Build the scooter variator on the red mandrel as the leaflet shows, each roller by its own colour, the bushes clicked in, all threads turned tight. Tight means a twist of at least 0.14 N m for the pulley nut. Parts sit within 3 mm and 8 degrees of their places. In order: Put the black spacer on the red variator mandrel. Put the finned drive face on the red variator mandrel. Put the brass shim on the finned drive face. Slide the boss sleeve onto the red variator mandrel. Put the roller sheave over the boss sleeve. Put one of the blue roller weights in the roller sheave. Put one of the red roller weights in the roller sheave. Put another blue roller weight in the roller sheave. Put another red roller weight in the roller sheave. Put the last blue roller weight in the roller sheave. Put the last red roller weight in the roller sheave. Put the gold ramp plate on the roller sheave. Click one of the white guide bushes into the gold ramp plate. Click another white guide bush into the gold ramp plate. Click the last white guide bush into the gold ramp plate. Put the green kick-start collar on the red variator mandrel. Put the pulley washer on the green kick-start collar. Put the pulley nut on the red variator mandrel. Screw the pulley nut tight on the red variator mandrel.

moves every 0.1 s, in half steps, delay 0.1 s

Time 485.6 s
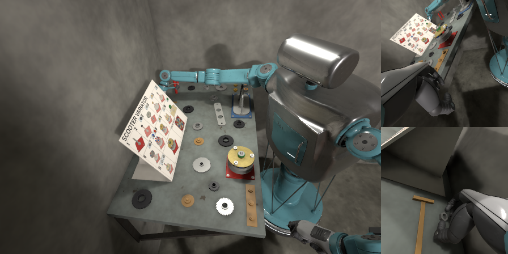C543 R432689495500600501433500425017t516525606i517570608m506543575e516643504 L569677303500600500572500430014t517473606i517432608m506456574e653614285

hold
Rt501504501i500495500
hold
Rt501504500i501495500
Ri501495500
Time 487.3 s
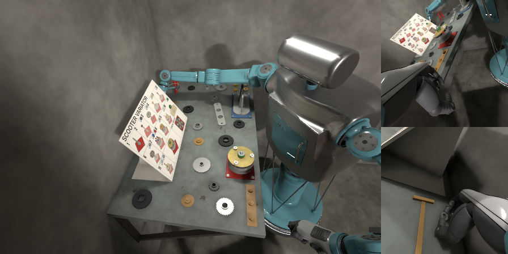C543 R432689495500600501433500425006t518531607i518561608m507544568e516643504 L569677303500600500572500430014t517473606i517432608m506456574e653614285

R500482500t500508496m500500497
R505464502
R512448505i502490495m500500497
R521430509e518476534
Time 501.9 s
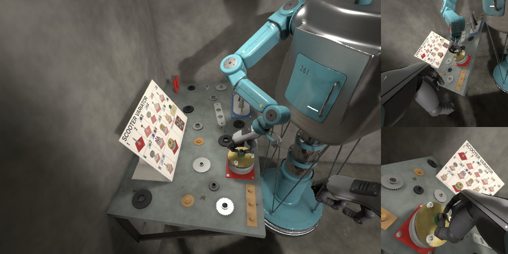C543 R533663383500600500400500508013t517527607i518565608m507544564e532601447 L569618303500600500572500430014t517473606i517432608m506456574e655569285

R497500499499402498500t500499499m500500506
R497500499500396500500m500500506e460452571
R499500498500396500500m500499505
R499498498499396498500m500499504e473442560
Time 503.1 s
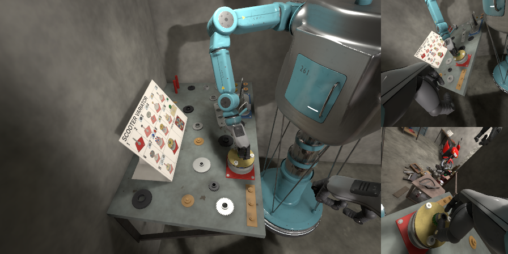C543 R533662381500600499528499404014t517526606i517568608m507543574e523558448 L569618303500600500572500430014t517473606i517432608m506456574e655569285

R500500500502478499500e504498491
R501500497502478499500
R501502497500478500500
R500502500500478500500
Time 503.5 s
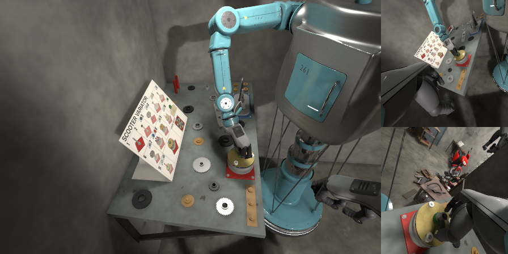C543 R533662381501600500543500410014t517526606i517568608m507543574e524558445 L569618303500600500572500430014t517473606i517432608m506456574e655569285

R501500502500478500500e500510496
R502498499500478500500
R503500496500458500500e502522490
R504498495498426501500e503542485
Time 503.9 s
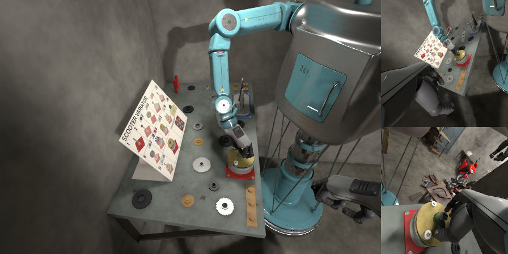C543 R534662381501600500561500421014t517526606i517568608m507543574e524561444 L569618303500600500572500430014t517473606i517432608m506456574e655570285

R504500498500404500500e508568480
R501500502500398500500e516580469
R500502504503424501500e518562470
R500502504503464501500
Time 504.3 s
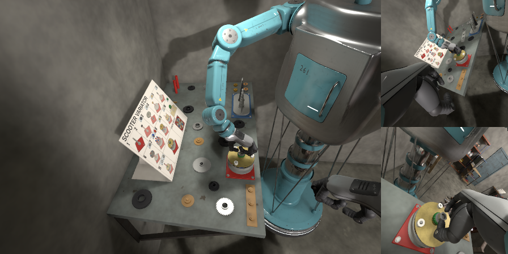C543 R534662381500600500597500474014t517526606i517568608m507543574e526575439 L569618303500600500572500430014t517473606i517432608m506456574e655569285

hold
hold
Ri500499500
R500500500500508500500t500505500i500495500
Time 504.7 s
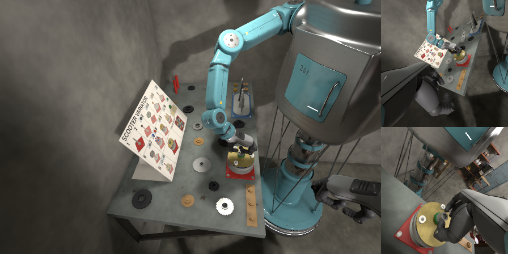C543 R534663382500600501598500478014t517526606i517568608m507543574e527575438 L569618303500600500572500430014t517473606i517432608m506456574e655569285

R499500498500516500500e491504518
R497500499500522500500i501495500
R500500500500530500500t500501500i501495500e486506537
R500500500500544500500t500497500i501495500e481506555
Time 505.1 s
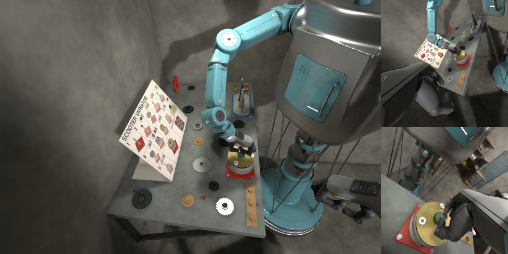C543 R534663381500600501593500463008t517530607i518562608m507543574e525576443 L569618303500600500572500430014t517473606i517432608m506456574e655570285

R498500501499560498500t500499499i500499499
R496500502498578501500t500504498i500497498m500500498
R496500502498594501500t501508497i501494496m500500497
R498500501500600500500i501493496m500500497
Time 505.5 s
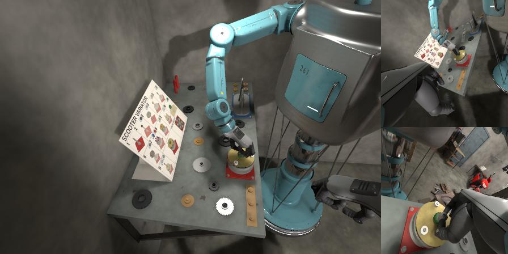C543 R533663381500600500561500421007t517530606i518561608m507543572e521571454 L569618303500600500572500430014t517473606i517432608m506456574e655570285

R500500500499596498500t501508497i502490496m500500497
R500500500499570498500m500500497
R500498500500544500500m500500497e512462471
R500500500500530500500m500500497
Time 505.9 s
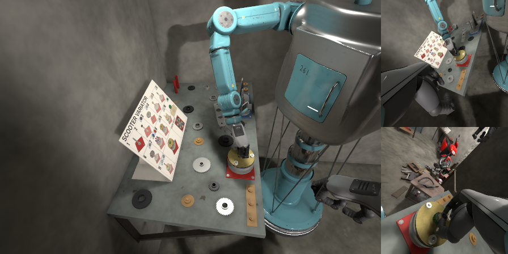C543 R533662382501600499513499401006t518530607i518560609m507543568e522558449 L569618303500600500572500430014t517473606i517432608m506456574e655569285

R501502502503528501500
R501502502503528501500m500500497e505490488
R501502502502526499500
R501502502500528500500e500502500
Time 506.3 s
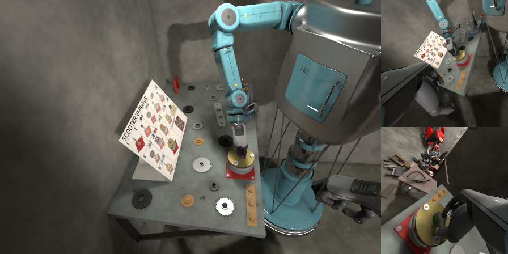C543 R533662382501600500492500400006t518531607i518561609m507543565e523556447 L569618303500600500572500430014t517473606i517432608m506456574e655569285

R502502499500548500500m500501498e496514502 Le500502500
R502502499500576500500e491542514
R502502499500594500500e487576527
R502500499502600499500e493608529
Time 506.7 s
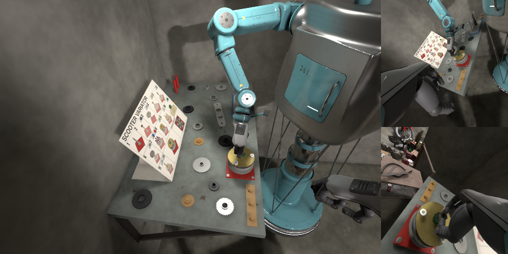C543 R533663382500600499446499416006t518531607i518560609m507544563e522564450 L569617304500600500572500430014t517473606i517432608m506456574e655569285

R502500499502602499500e506630520
R501502502500602500500e522626495
R501502502500602500500
R502502499500602500500
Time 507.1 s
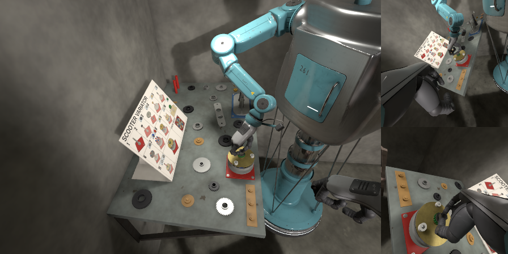C543 R533663383500600499404500474006t518531607i518561609m507544563e525588450 L569618303500600500572500430014t517473606i517432608m506456574e655570285

R502502499500602500500
R502502499500600500500e545546443
R502502499500572500500
R502500499500532500500
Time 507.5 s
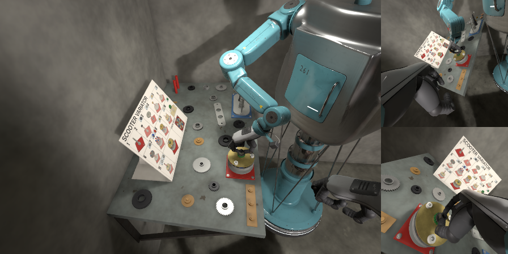C543 R534663383500600500408500538006t518531607i518561609m507544563e533597439 L569618303500600500572500430014t517473606i517432608m506456574e655570285

R500500500500508500500
hold
Rt499506497i501491495m500501499
R500502500500496500500t499503499i500496498
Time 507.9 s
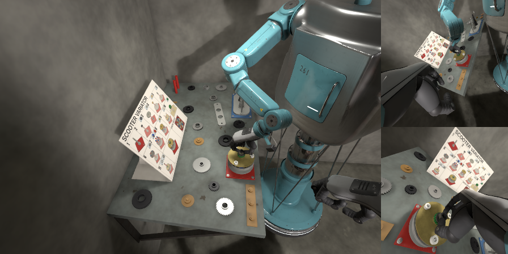C543 R534663383499600500409500542006t518531607i518561609m507545563e534598438 L569618303500600500572500430014t517473606i517432608m506456574e655570285

R500502500500492500500t500499500i501500500m500499500
R500500500500488500500i500501500m500499501
R498500501500484500500t500498500i500502500
R497500499500470500500t500497500i500502500
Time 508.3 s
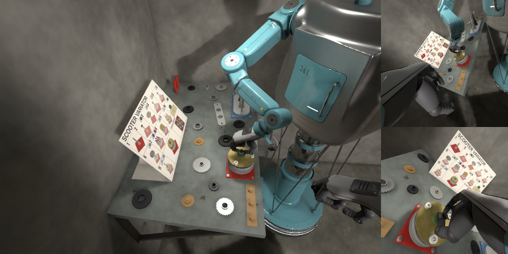C543 R534663383499600500406499534008t519530607i518562609m507544563e533597440 L569618303500600500572500430014t517473606i517432608m506456574e655570285

R497500499500452500500t500496500i500504500
R497500499499428498500t499495500i499505499m500499505e469464539
R497500499499410498500t499498500m500500506
R497500499500400500500t499500500m500500506e462448561
